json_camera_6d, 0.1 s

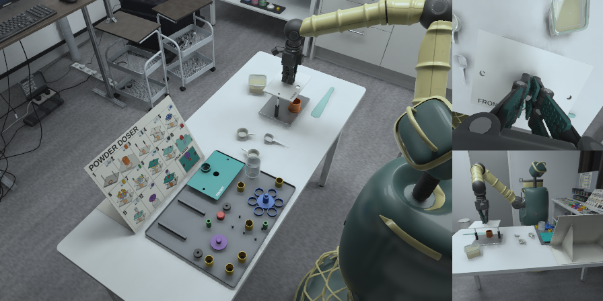R 268 -310 1637, 1 67 74, 53 -63 56, 5. Base. Camera 1185, -1 -67 -75
{"arm": {"position": [0.268, -0.310, 1.637], "rotation": [-0.847, -0.391, 0.360, 0.532, -0.632, 0.563], "gripper": 0.005}, "base": [0.000, 0.000, 0.000]}

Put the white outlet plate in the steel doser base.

{"arm": {"position": [0.269, -0.305, 1.642], "rotation": [-0.847, -0.392, 0.359, 0.532, -0.633, 0.562], "gripper": 0.000}, "base": [0.000, 0.000, 0.000]}
